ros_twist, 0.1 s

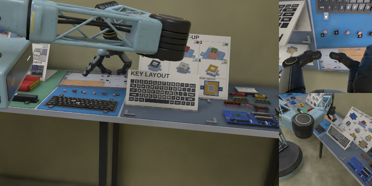R 461 576 93, 14 19 -97, -95 30 -8, 22, tips 0 -24 159, 30 124 157, 0 22 160, -30 125 157. Camera 330 -728 501, 18 92 -35, 98 -17 6

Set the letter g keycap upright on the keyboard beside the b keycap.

twist: {linear: {x: 0.019, y: -0.039, z: -0.119}, angular: {x: -0.79, y: 0.55, z: -0.11}}
gripper: {position: 0.022}
thumb: {thumb_x: 0.000, thumb_y: 0.000, thumb_z: 0.000}
index: {index_x: 0.000, index_y: 0.000, index_z: 0.000}
middle: {middle_x: 0.000, middle_y: 0.000, middle_z: 0.000}
ring: {ring_x: 0.000, ring_y: 0.000, ring_z: 0.000}
